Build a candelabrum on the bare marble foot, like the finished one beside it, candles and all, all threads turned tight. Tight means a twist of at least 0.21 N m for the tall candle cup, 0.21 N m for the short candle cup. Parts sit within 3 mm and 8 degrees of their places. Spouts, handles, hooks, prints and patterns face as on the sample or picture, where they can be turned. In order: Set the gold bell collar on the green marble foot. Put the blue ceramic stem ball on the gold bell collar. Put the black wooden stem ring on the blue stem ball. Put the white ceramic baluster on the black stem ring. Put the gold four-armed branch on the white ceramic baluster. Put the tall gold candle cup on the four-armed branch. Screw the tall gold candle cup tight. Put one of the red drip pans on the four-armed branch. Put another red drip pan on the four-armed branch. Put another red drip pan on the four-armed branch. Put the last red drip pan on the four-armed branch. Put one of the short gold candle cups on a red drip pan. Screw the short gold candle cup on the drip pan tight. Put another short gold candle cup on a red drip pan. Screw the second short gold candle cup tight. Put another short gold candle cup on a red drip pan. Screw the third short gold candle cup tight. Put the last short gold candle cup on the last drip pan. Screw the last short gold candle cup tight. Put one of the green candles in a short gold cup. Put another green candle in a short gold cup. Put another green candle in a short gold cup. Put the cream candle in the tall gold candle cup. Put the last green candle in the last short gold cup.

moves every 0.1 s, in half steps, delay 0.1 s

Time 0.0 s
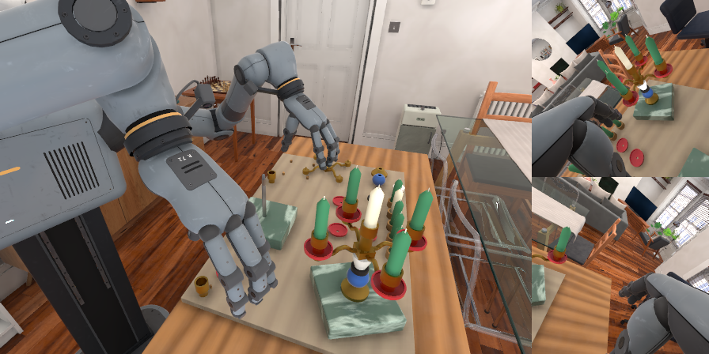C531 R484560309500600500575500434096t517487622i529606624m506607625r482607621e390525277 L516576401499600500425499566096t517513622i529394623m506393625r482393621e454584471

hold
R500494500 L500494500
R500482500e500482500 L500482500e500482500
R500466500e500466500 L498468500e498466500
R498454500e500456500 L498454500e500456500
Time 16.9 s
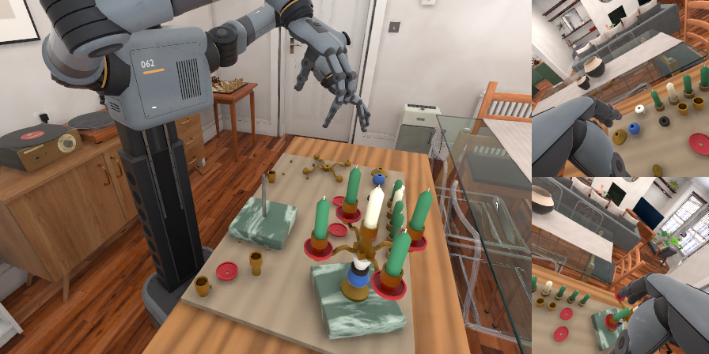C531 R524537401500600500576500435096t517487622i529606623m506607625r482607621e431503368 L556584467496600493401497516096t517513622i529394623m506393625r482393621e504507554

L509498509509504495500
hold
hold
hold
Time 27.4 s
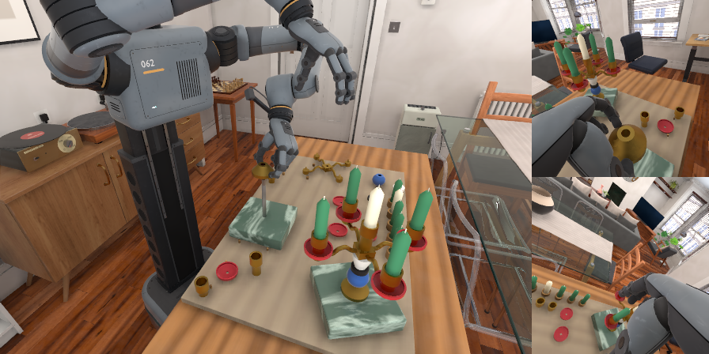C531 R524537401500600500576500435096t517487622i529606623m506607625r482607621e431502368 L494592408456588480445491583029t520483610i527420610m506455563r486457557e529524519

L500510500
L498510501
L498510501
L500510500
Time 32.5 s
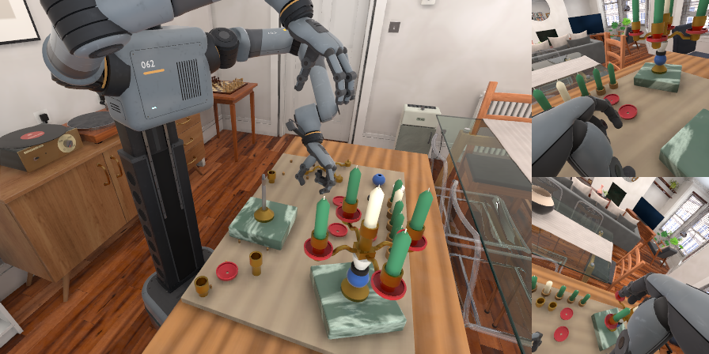C531 R524537401500600500576500435096t517487622i529606623m506607625r482607621e431503368 L527618428467588466421494561036t517489613i527418614m506456575r487460567e523529535

Lt500501502i500497504m500500504
Lt500508507i501489509m500495522
Lt500517510i502481510m500471543
Lt500520507i502481505m500448543
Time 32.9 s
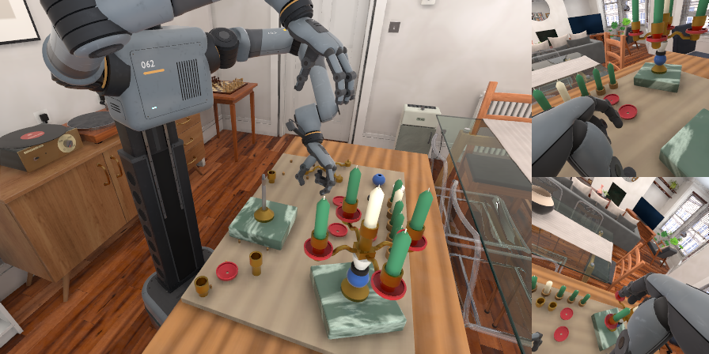C531 R524537402500600500576500435096t517487622i529606623m506607625r482607621e431503368 L527618428467588466421494561040t517491615i527414618m506456581r487460567e523529535

Li501490502m500447527
Li500497500m500462508
Lt500503499i500498500m500481500
hold
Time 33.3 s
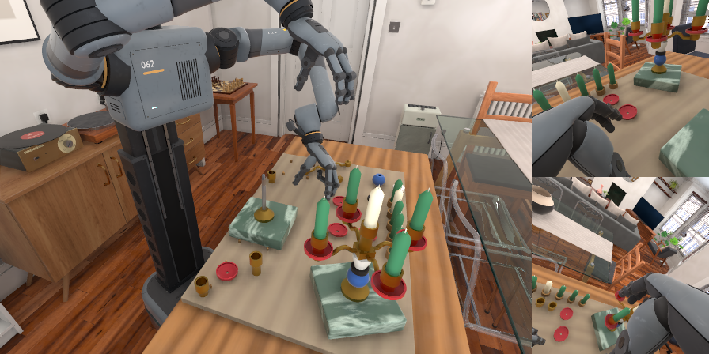C531 R524537402500600500576500435096t517487622i529606623m506607625r482607621e431503368 L527618428467588466421494561096t517511622i529396624m506401625r487460567e523529535

hold
L520498512500492500500t500496501i500501500m500501500
L545496526499484498500t500489502i499506501m500507500
L565496539499476498500i499511501m500512500
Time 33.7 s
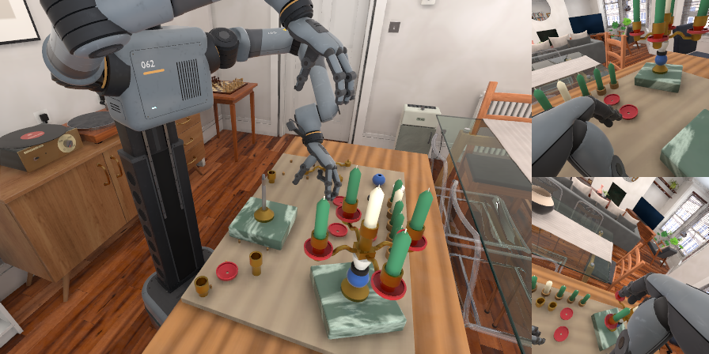C531 R524537401500600500576500435096t517487622i529606623m506607625r482607621e431503368 L529618429468588465420494559096t517512622i529395624m506393624r487460567e523528535

L577494546499472498500t500492501i499509500m500512500
L582494550499470498500t500495500m500505500
L583494548499468498500i500500499m500504500
L583494548499468498500t500498500
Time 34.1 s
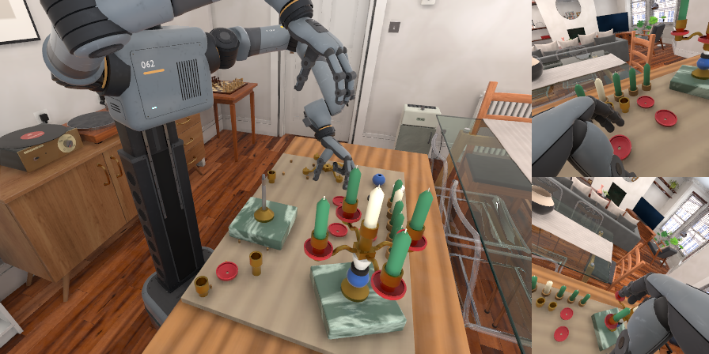C531 R524537402500600500576500435096t517487622i529606623m506607625r482607621e431503368 L545617438477588459409496542077t517500624i528408625m506406624r487460567e520526541

L583494548499470498500t500490501i500504500m500507500r500500498
L583494548501470497500t499500500i500501500m500501500r500499500e495488507
L583494548501470497500t500501500r500500501e498488501
L583494548500468496500r500500501e497496504
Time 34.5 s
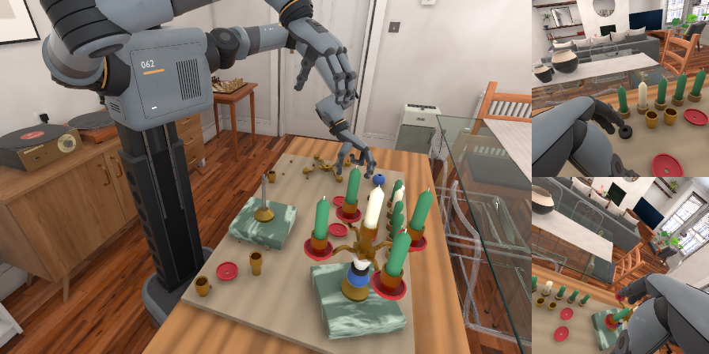C531 R524537402500600500576500435096t517487622i529606623m506607625r482607621e431503368 L564616449488588454402497520068t517494624i528410625m506410624r487460565e518524543

L580494547500468496500e500500500
L576498544499470498500e504508495
L569504539499474498500e504512495
L548518527502482499500e508514489
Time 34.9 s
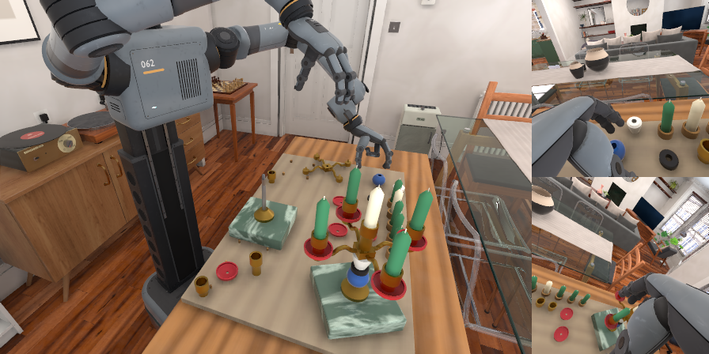C531 R524537402500600500576499435096t517487622i529606623m506607625r482607621e431502368 L582615459501588453400499497073t517498624i528408625m506408624r487460567e518524543

L524526512502492499500
L509518504
hold
hold
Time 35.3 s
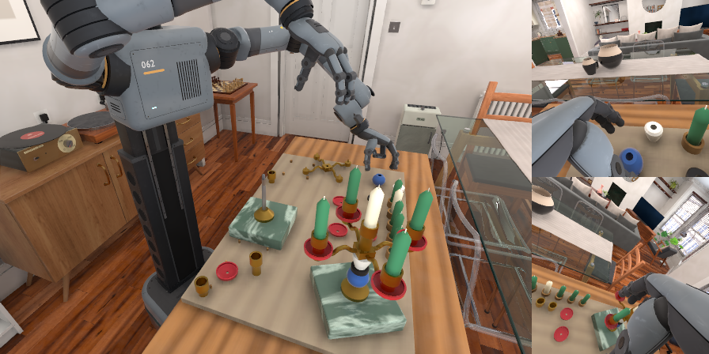C531 R524537402500600500576500435096t517487622i529606623m506607625r482607621e431503368 L589619463505588454401499488073t517498624i528408625m506408624r487460567e520526541

hold
hold
hold
L500522496t500496500i500504500m500506500
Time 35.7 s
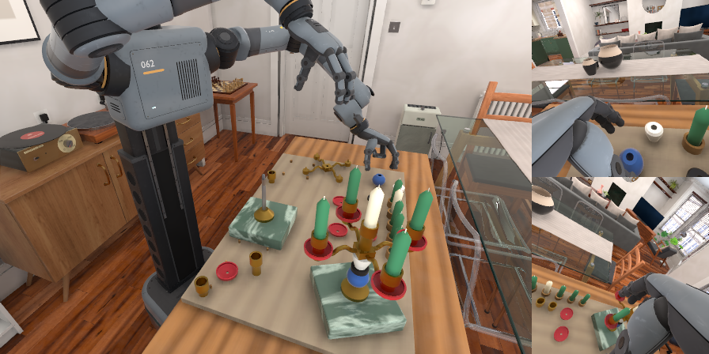C531 R524537402500600500576499435096t517487622i529606623m506607625r482607621e431503368 L589619463505588454401500488073t517498624i528408625m506408624r487460567e520526541

L502542490t500491499i499510499m500511500
L501550488t500490500i499510500m500512500
L501544493499498498500t500489500i499511500m500512500
L499530498t500489500i499512500m500512500
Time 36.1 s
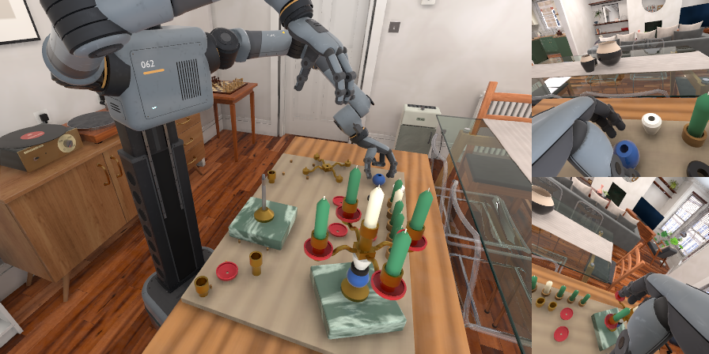C531 R524537402500600500576500435096t517487622i529606623m506607625r482607621e431503368 L589628461505588454401500488055t517490624i527418625m506419624r487460567e522531538

L500514500t500490500i499512500m500511500
Lt499500500i499505500m500505500
Lt500502500m500500499
Lt501487497i500506498m500505498r500500499
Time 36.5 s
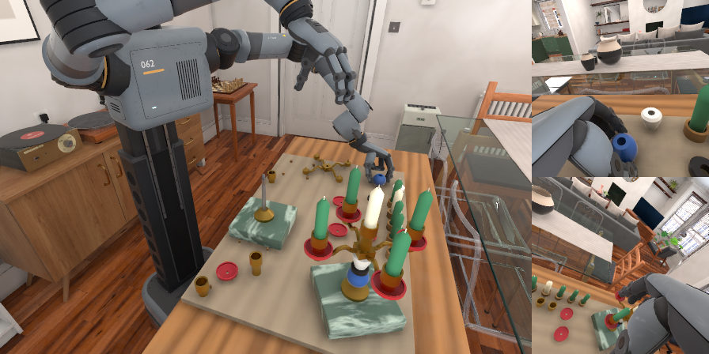C531 R524537402500600500576499435096t517487622i529606623m506607625r482607621e431503368 L589631461506588453401500488039t517483624i526428625m506429625r487460567e522534537

Lt502471493i499514497m500512496r500500497
Lt503462488i499519495m500517494
Lt503465489r500500497
Lt504464488i498521494m500520493r500500497
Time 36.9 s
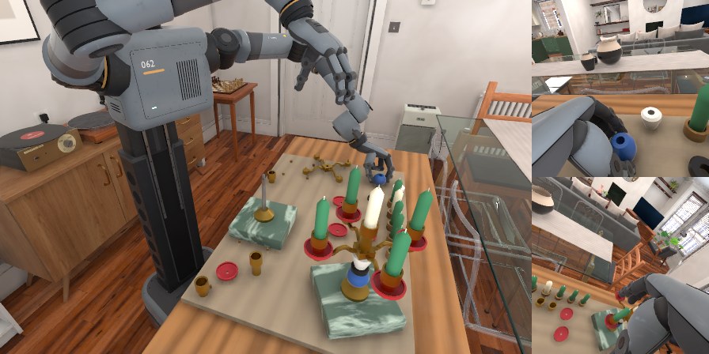C531 R524537402500600500576500435096t517487622i529606623m506607625r482607621e431503368 L589631461506588453401500488033t516479623i526429625m506430624r487460564e522534537

Lt505466488m500519493r500500497
L500498500t505470491i499518495m500517494r500500497
L500486500t504473492i499516496m500515495r500500497
L500472500t504476493i499514496m500514495
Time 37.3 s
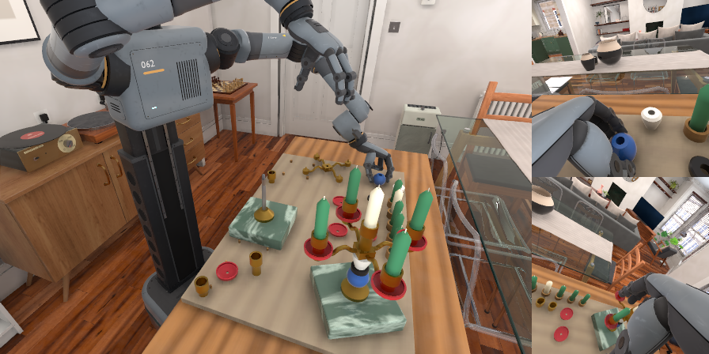C531 R524537402500600500576500435096t517487622i529606623m506607625r482607621e431503368 L589630461506588453401500488033t516479623i526430625m506431624r487460560e522534537

L498454501t503478495i499513497m500512496r500499498
L495442498500502500500t503480495i499512497r500499498
L471438483500512500500t502481496m500511496
L443442468500524500500i499511497r500499499
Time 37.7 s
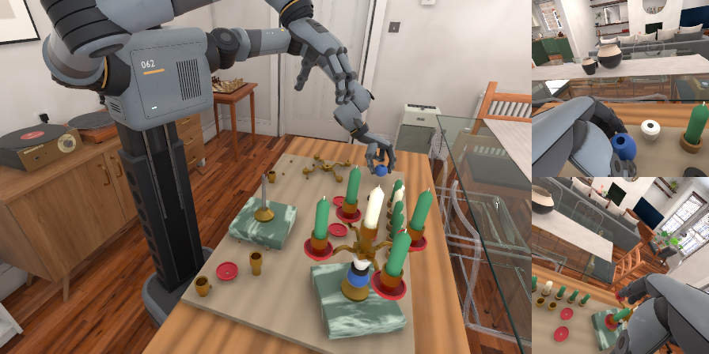C531 R524537402500600500576500435096t517487622i529606623m506607625r482607621e431503368 L588620461505588453401500489033t517480623i526430625m506431624r487459558e521529540

L425450458500534500500i499512497
L416458451500538500500t502478495m500512496r500499499
L413464448500540500500t503475494i499513497m500513496r500499499
L410464447500540500500t503474493i499514496
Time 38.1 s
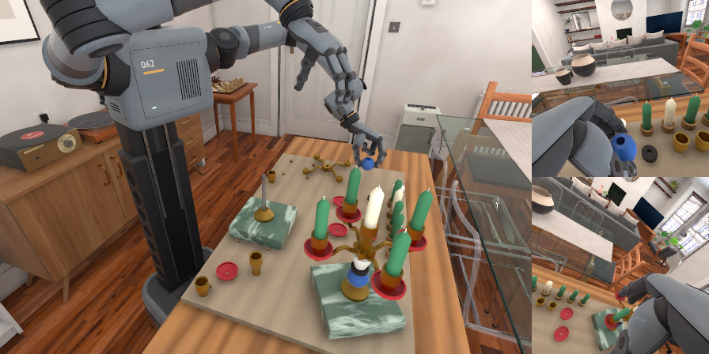C531 R524537402500600500576500435096t517487622i529606623m506607625r482607621e431503368 L572610451494588454401501514033t517480623i526430625m506431624r487458557e517522544

L410464447500540500500m500513495
L410464447500540500500
L410462447498540501500t503475494
L410462447498540501500
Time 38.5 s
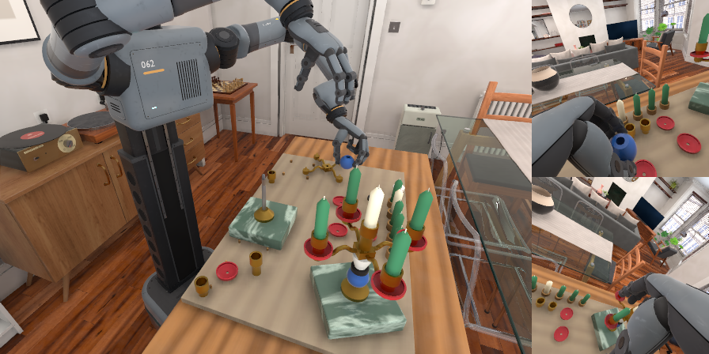C531 R524537402500600500576500435096t517487622i529606623m506607625r482607621e431503368 L552602439481589458410501543033t517480623i526430624m506431624r486457556e516519545

L410464447500540500500
L412464446501540502500t502476494i499513497m500512496e512498485
L411462444501540502500e517500476
L409462445500540500500t502477495i499512497
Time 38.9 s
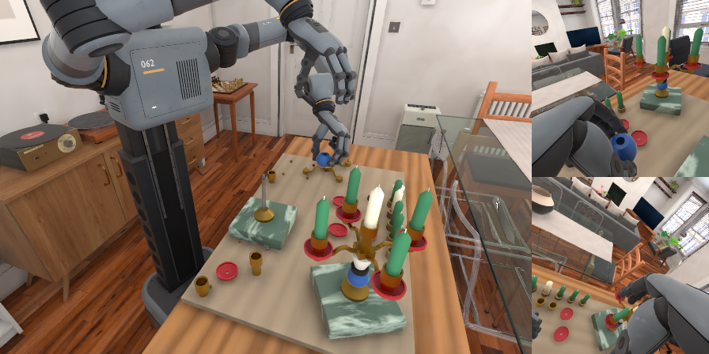C531 R524537402500600500576499435096t517487622i529606623m506607625r482607621e431502368 L532593428468588465426500568033t517480623i526430625m506431624r486457556e518518543

L409464445500540500500
L410462447498538501500t502478495
L413462448498538501500m500511496
L416468451500536500500
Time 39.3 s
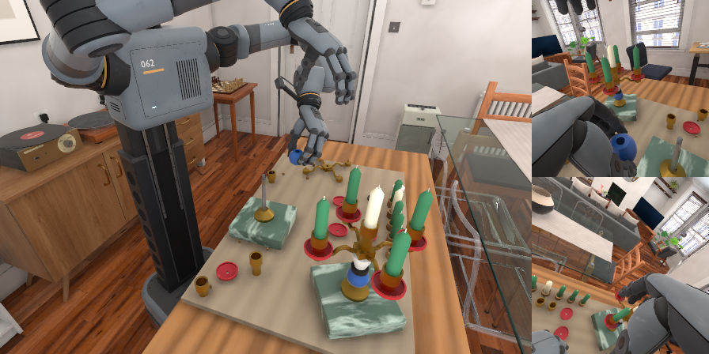C531 R524537402500600500576500435096t517487622i529606623m506607625r482607621e431502368 L512585417460588476450501586033t517480623i526430625m506431624r486457556e522520536

L435486461500528500500
L458502474500518500500
L480506488500510500500
hold
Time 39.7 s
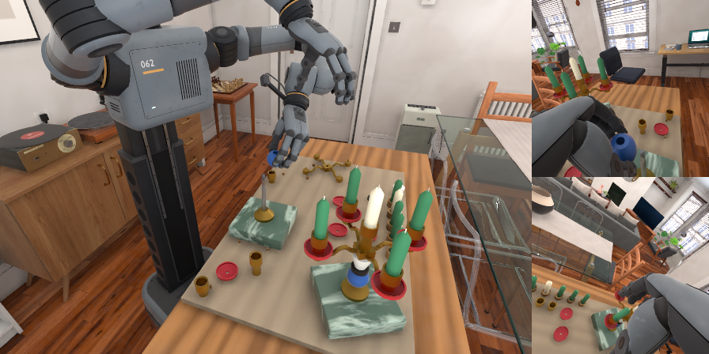C531 R524537401500600500576500435096t517487622i529606623m506607625r482607621e431502368 L499583409456588484467500594033t517480623i526430625m506431624r486457556e527524526

hold
hold
L482502491e503492485
L465506484
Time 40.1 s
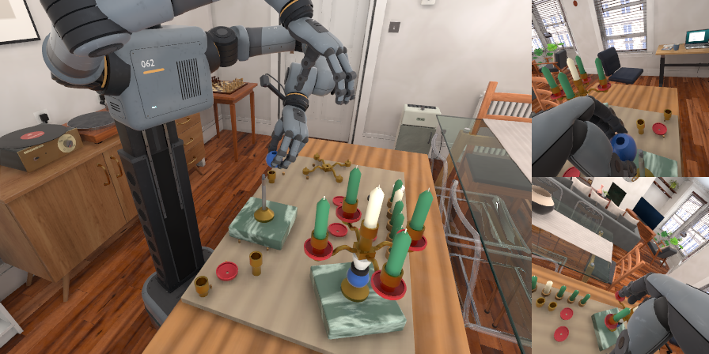C531 R524537402500600500576499435096t517487622i529606623m506607625r482607621e431502368 L499583409456588484467500595033t517480623i526430625m506431624r486457556e527525526

L469508484
L482508491
L488508495m500512495
L490506498
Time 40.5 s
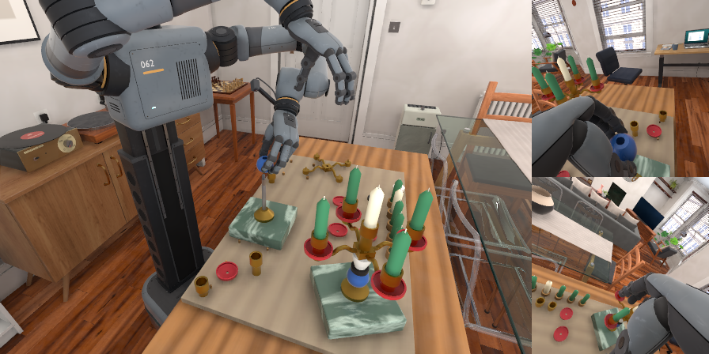C531 R524537401500600500576500435096t517487622i529606623m506607625r482607621e431502368 L493585406456588485468500595033t517480623i526430625m506431624r486457556e528524521

hold
L497500499
hold
Lt502477494
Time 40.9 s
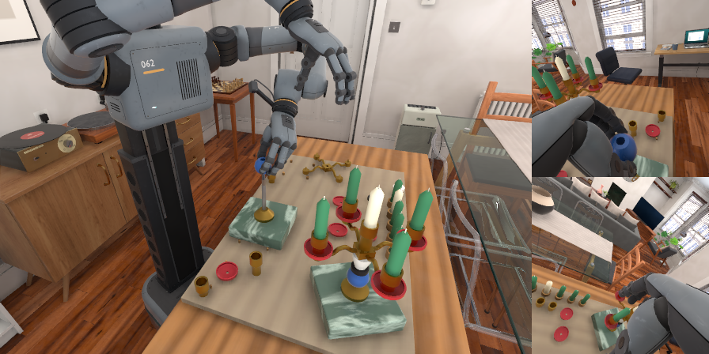C531 R524537402500600500576500435096t517487622i529606623m506607625r482607621e431502368 L492586406456588485468500595033t517480623i526430625m506431624r486457556e529525520

hold
L500502500
L500504500t502476494i499513497m500513495
L500508500
L500510500
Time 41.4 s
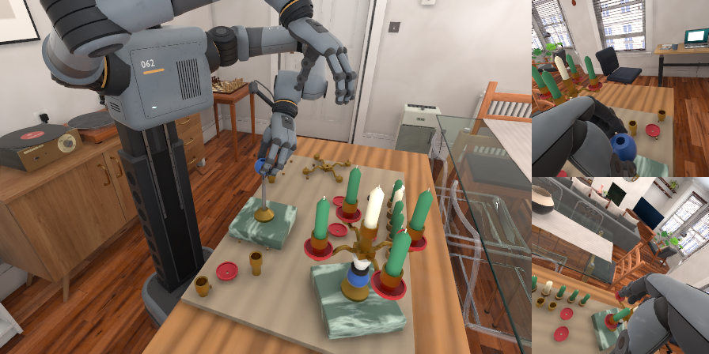C531 R524537402500600500576500435096t517487622i529606623m506607625r482607621e431503368 L492586406456588484468500595033t517480623i526430625m506431624r486457556e529525520

L500512500
L500512500
L498510501
L498510501t502477495i499512497m500512495
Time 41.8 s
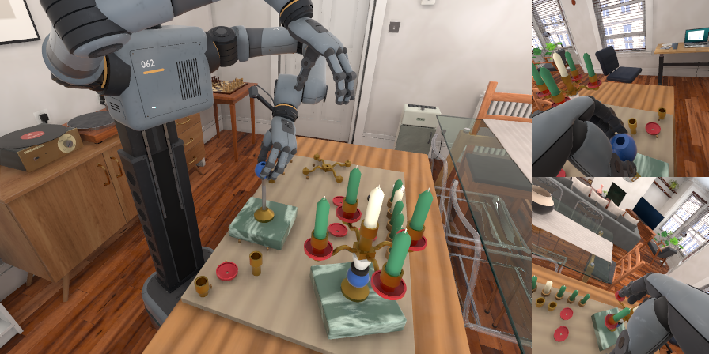C531 R524537402500600500576500435096t517487622i529606623m506607625r482607621e431503368 L492589406456588485468500595033t517480623i526430625m506431624r486457556e529526519

L500510500
L500510500
L500510500
L500512500
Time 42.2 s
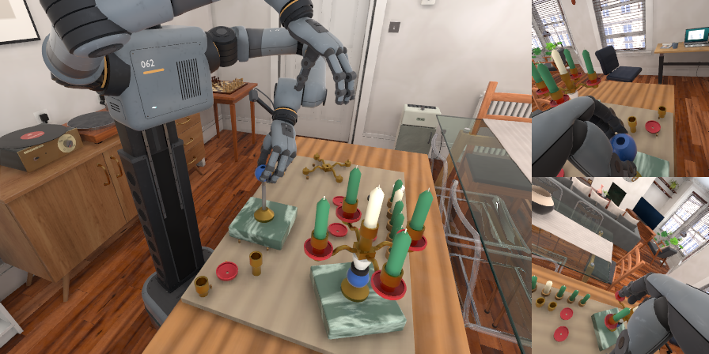C531 R524537402500600500576500435096t517487622i529606623m506607625r482607621e431502368 L492591406456588484468500595033t517480623i526430625m506431624r486457556e529527519

L498514501
L498510501
L498510501
L498510501
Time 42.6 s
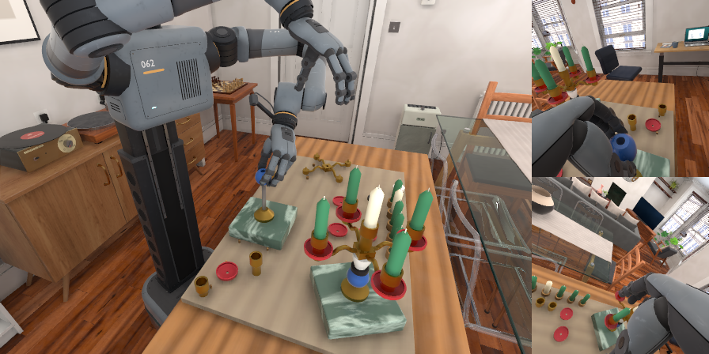C531 R524537401500600500576500435096t517487622i529606623m506607625r482607621e431503368 L492594406456588484468500595033t516480623i526430625m506431624r486457556e529528518

L501510502
hold
hold
L498522501
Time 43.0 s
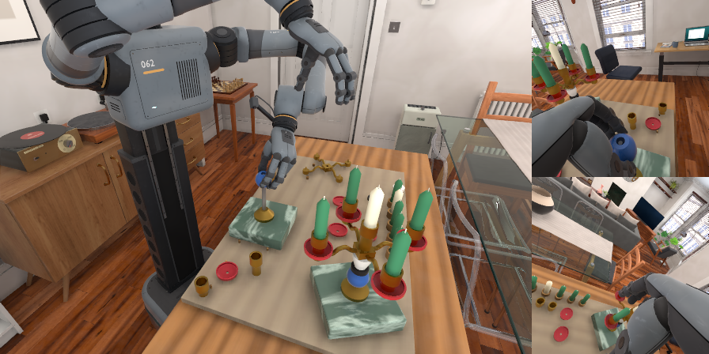C531 R524537401500600500576500435096t517487622i529606623m506607625r482607621e431502368 L492596406456588484468500595033t516480623i526430625m506431624r486457556e529529518

L500544500t503478495i499511497
L500556500
L500560500
L498556501e501522484
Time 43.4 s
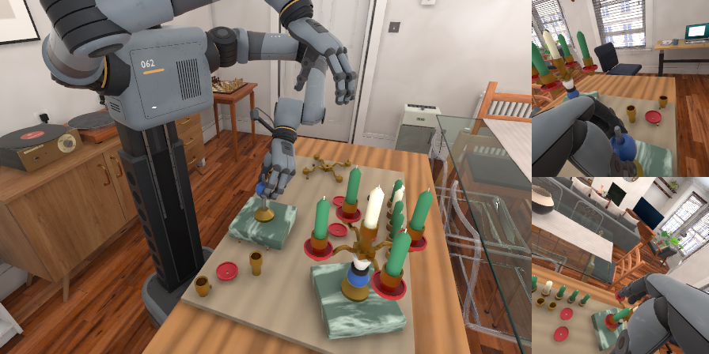C531 R524537402500600500576500435096t517487622i529606623m506607625r482607621e431503368 L492605406456588485468500595033t517480623i526430625m506431624r486457556e529533517

L500546500t503476494i499512497m500513495
L500532500
L500522500
hold
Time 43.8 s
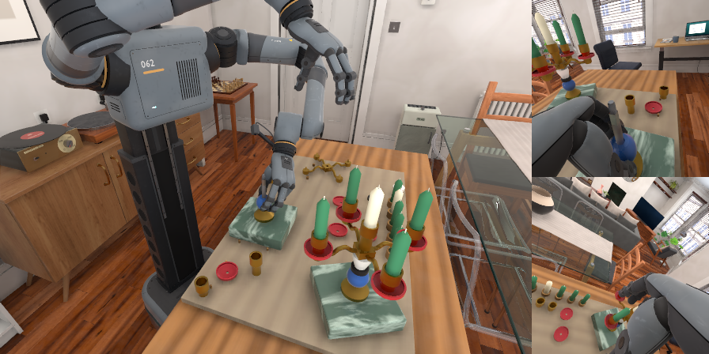C531 R524537402500600500576500435096t517487622i529606623m506607625r482607621e431502368 L492614406456588484468500595033t517480623i526430625m506431624r486457556e529538514

L500502500
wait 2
L500500500t501488498i500506499m500507498
L500498500t500499500i500501500m500501500
Lt500501500i500499500m500499500
Lt500501500i500498500m500498500
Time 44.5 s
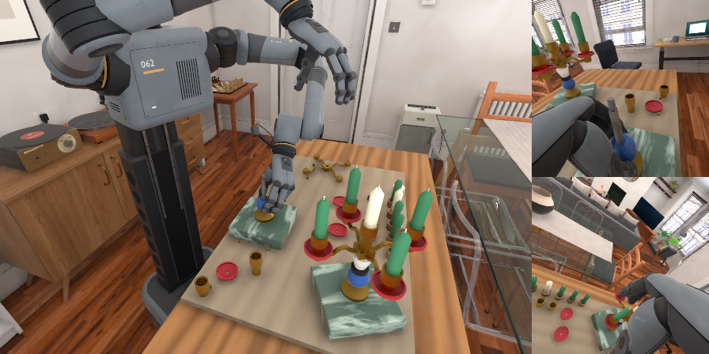C531 R524537402500600500576500435096t517487622i529606623m506607625r482607621e431502368 L492615406456588484468500595035t517482624i526429625m506431624r486457556e529538514

L500498500t500501500i500498500m500498500
L503494501t500502500i500497500m500498500
L522484507t500508500i501491500m500490500r500501504
L546474515500496500500t500512500i501487500m500486500r500501505
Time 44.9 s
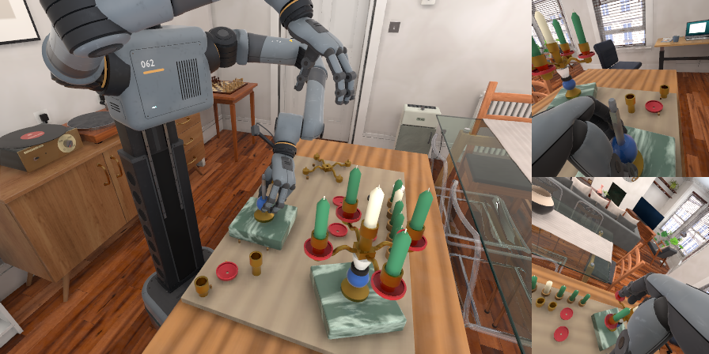C531 R524537402500600500576500435096t517487622i529606623m506607625r482607621e431502368 L493614406456588485468500595041t517484624i526426625m506428624r486457556e529538514

L569480525500480496500t500509500r500500506
L583490534504462491500t500503500r500501506
L587500539508448489500r500501505
L593506538512438487500
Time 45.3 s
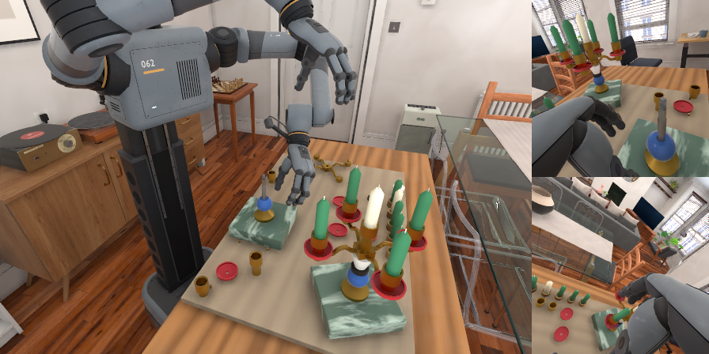C531 R524537402500600500576500435096t517487622i529606623m506607625r482607621e431502368 L509611412464591479450500586062t517493624i527415625m506415624r487459564e528532522

L600508537513432486500r500501502
L601508536513430486500
L601510536516430487500
L601510536518430491500
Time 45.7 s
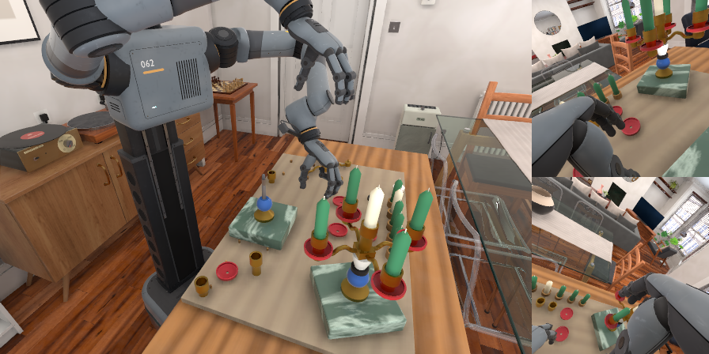C531 R524537402500600500576500435096t517487622i529606623m506607625r482607621e431502368 L531613420485595474414500551062t517492624i527414625m506414624r487460566e527531527

L601510536519430493500
L601510536521430496500
L602512533520430499500
L602512533519430502500
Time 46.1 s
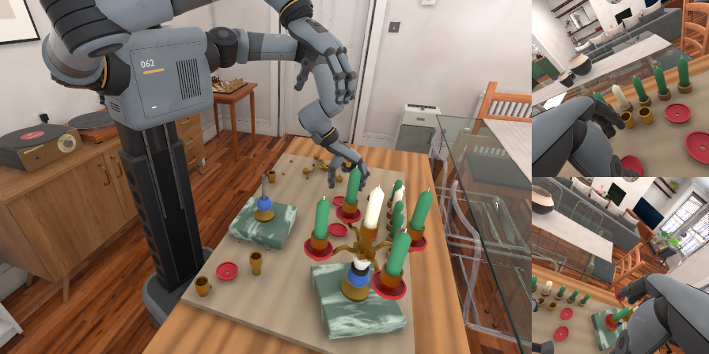C531 R524537402501600500576499435096t517487622i529606623m506607625r482607621e431502368 L554615429499599484400499501062t517492624i527414625m506414624r487460566e528534521

L600514534520432503500
L592518531518438504500
L565526523512456505500
L535534511506476504500
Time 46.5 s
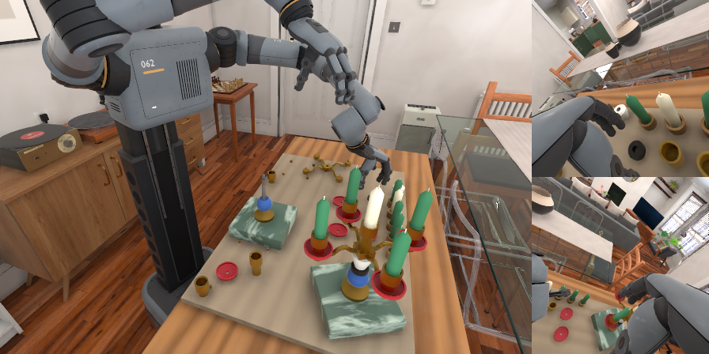C531 R524537401500600500576499435096t517487622i529606623m506607625r482607621e431502368 L575619436501600498411500455062t517492624i527414625m506414624r487460566e530539508

L512526505504490500500
hold
L500500500
hold
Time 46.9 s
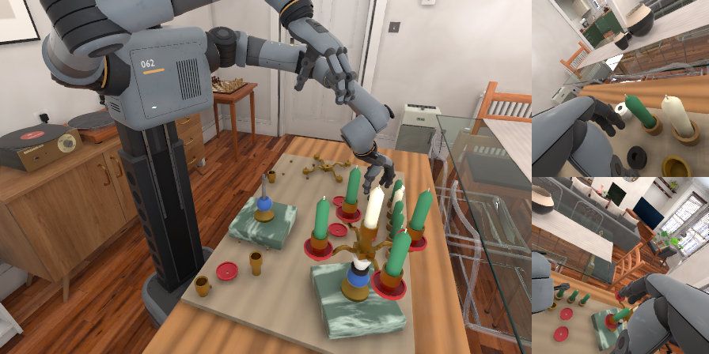C531 R524537402500600500576499435096t517487622i529606623m506607625r482607621e431502368 L578623437500600500414500448062t517492624i527414625m506414624r487460566e530542503

L500502500t500498500i500502500m500502500
L499518498t500495500i500505500m500505500
L497536499498500501500
L498542501t500495500i500505500m500505500
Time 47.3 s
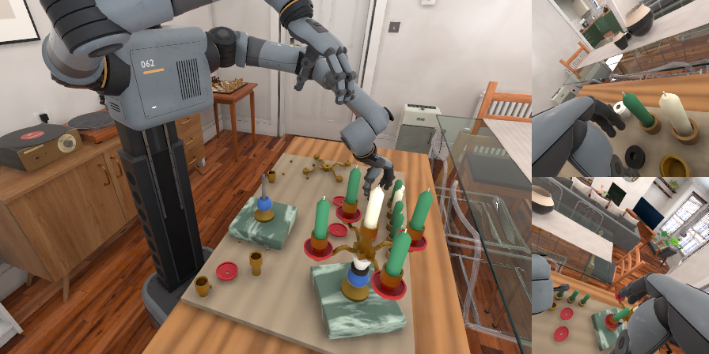C531 R524537402500600500576500435096t517487622i529606623m506607625r482607621e431502368 L578626437500600500414500449056t517490624i527417625m506417624r487460566e530543503

L500540500t500496500i500505500m500505500
L500530500t500496500
L500516500t500501500i500501500m500500501
L498510501t500492499i500504499m500503499r500500499
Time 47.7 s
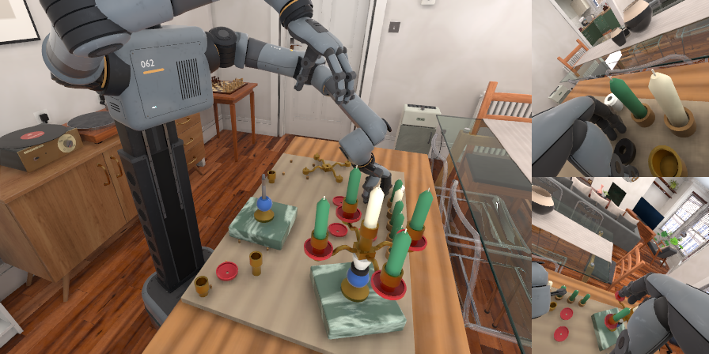C531 R524537402501600500576499435096t517487622i529606623m506607625r482607621e431502368 L578632437500600499414500448048t517487624i526422625m506422624r487460566e529546501

Lt501481497i499509499m500508498r500500497
Lt502472494i499513498m500513497
Lt502476495r500500497
Lt501487497i499509499m500507499r500500497
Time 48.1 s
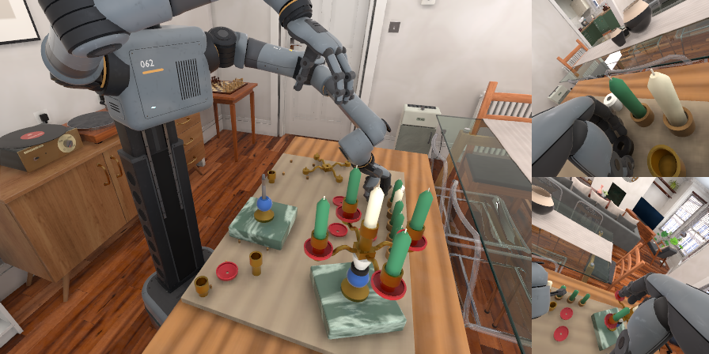C531 R524537401501600500576499435096t517487622i529606623m506607625r482607621e431502368 L578632437500600499414500448027t517472622i526429624m506429623r487460564e529547501

Lt502482495i499512498m500511498
Lr500500497
Lt502478493i499514497m500513496r500500497
Lt502477493i499515497m500513496
